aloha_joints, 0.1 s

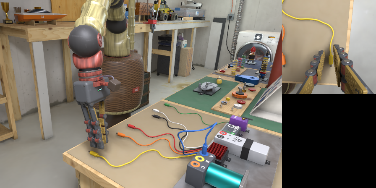R joints 49 53 25 38 9 58 116, 601 -602 64, 16 1 -99, 18 -98 2, 20. Torso joints 274. Base. Camera 1047 -957 418, -60 72 -35, 75 65 4
[0.857, 0.917, 0.436, 0.672, 0.157, 1.019, 2.021, 0.15, 0.274, 0.000, 0.000, 0.000]

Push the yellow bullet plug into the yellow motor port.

[0.826, 1.024, 0.356, 0.597, 0.013, 1.136, 2.123, 0.15, 0.274, 0.000, 0.000, 0.000]
